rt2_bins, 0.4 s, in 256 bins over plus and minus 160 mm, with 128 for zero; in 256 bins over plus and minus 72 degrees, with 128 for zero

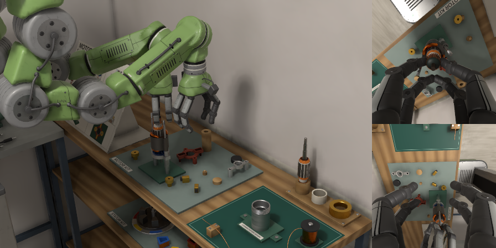R 457 -227 243, 0 0 -100, -100 -1 0, 57, tips 18 -36 146, 18 37 146, -18 37 146, -18 -37 146. L 453 -63 193, 0 0 -100, 58 81 0, 17, tips 18 15 146, 18 -18 146, -18 -3 145, -18 6 145. Base. Camera -329 -1300 927, 51 73 -46, 81 -59 -5

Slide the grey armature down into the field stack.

0 128 128 128 128 128 128 139 128 128 128 128 128 128 128 128 128 128 128 128 129 127 125 128 128 128 249 128 128 128 128 128 128 128 128 128 128 128 128 128 128 128
